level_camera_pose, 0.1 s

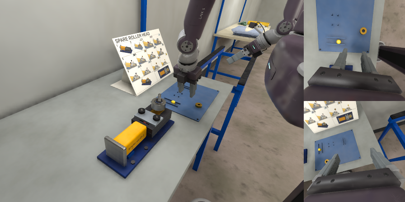R 419 245 799, -52 73 44, 65 1 76, 94. L 166 335 605, 19 96 23, 76 0 -65, 43. Base. Camera 448, 3 54 84, 100 -6 0
R605561450448573544565501576094 L542584401519596523576500435043 B500500500

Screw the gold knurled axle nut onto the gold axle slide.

L548588405516598513562500421043
